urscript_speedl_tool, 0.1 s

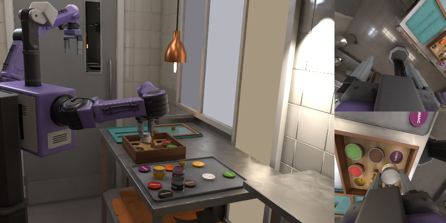R -85 447 1446, 1 100 -1, -73 0 -68, 49. L -528 89 1800, 0 100 0, 82 0 -58, 94. Base. Camera 561, 1 22 97, 100 -4 0

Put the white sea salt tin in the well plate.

speedl(in_tool([-0.066, 0.007, 0.080, 0.00, 0.00, 0.00]), a=5) # right
rq_move(147) # right
speedl(in_tool([0.000, 0.000, 0.000, 0.00, 0.00, 0.00]), a=5) # left
rq_move(0) # left
set_base([0.000, 0.000, 0.00])
